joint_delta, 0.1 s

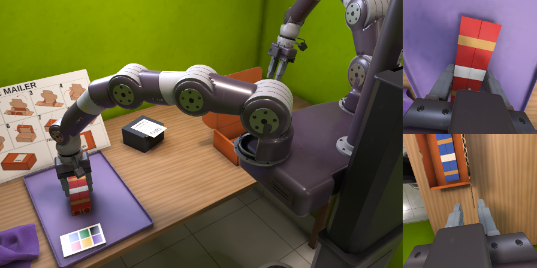R joints 15 30 21 89 20 47 -122, 472 -240 230, -1 26 -97, 100 3 0, 30. L joints 42 83 0 52 1 45 -53, 464 550 34, 1 0 -100, -19 -98 -1, 58. Torso joints 774. Base. Camera -407 669 790, 69 -46 -56, -54 -84 2

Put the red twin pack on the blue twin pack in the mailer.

L499500500500500500501497 B500500500
